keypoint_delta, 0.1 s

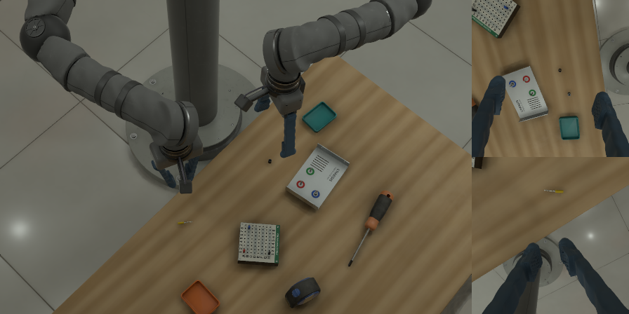R -77 1348 592, 0 100 1, -92 0 -40, 23. L 126 1261 669, -1 99 -11, -41 10 91, 112. Camera 1460, 3 90 43, 100 -3 0

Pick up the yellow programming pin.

R510519475496500482503500517 L497512476468500474529500513
